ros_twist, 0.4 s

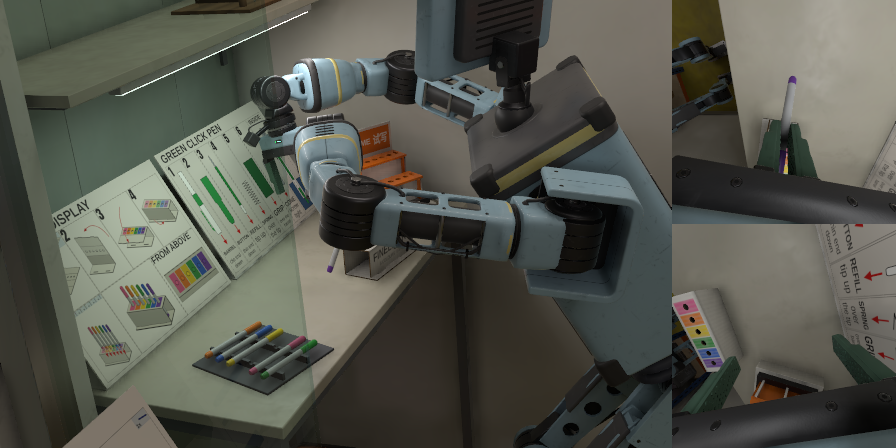R 565 -288 144, -21 11 -97, 86 -46 -24, 110. L 457 -51 126, -1 -13 -99, 85 -52 5, 10. Base. Camera 243 1628 824, 12 -92 -37, -99 -9 -10

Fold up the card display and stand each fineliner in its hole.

right_twist: {linear: {x: 0.000, y: 0.000, z: 0.000}, angular: {x: 0.00, y: 0.00, z: 0.00}}
right_gripper: {position: 0.110}
left_twist: {linear: {x: -0.140, y: -0.307, z: 0.060}, angular: {x: -0.89, y: 0.59, z: 0.05}}
left_gripper: {position: 0.007}
cmd_vel: {linear: {x: 0.000, y: 0.000}, angular: {z: 0.000}}
